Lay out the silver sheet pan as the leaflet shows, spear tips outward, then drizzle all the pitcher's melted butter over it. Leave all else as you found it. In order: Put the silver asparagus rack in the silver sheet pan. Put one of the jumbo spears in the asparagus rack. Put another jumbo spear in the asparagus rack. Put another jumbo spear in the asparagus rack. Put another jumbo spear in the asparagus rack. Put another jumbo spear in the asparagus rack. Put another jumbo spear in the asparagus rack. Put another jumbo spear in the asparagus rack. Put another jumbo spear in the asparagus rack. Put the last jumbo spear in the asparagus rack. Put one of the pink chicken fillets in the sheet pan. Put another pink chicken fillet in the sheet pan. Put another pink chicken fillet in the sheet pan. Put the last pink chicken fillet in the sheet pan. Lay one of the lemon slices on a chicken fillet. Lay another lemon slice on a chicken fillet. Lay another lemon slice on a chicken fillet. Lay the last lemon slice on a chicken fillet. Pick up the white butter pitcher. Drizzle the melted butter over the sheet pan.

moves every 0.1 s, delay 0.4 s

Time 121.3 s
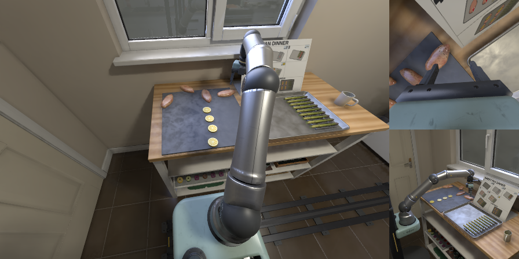C551 R563605421500600500589500454078e546550332 E492551

R488503505500519500500
R489503504500518500500
R489503504500518500500
R489503504500518500500
R490504504500518500500
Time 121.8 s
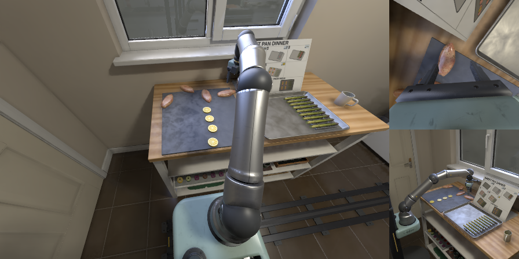C551 R557606423500600500567500425078e542551334 E492551

R491505504500517500500
R494504503500511500500
hold
hold
hold
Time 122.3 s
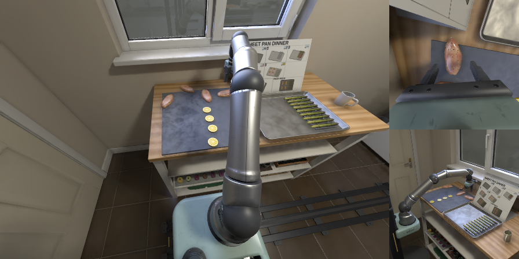C551 R551608425500600500537500407078e538553336 E492551

R502514498500495500500
R504527496500492500500
R503529497500494500500
R501524499
R500518500
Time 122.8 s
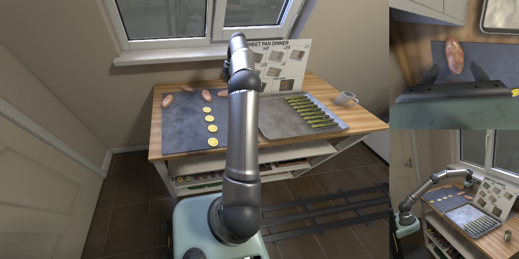C551 R550609426500600500528500404078e537554337 E492551

R500512500
hold
hold
R500500500500500500496
hold
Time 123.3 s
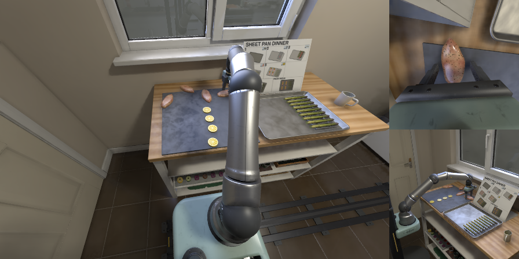C551 R551623425500600500535500406078e537553336 E492551

R500500500500500500496
hold
R500500500500500500496
hold
R500500500500500500496
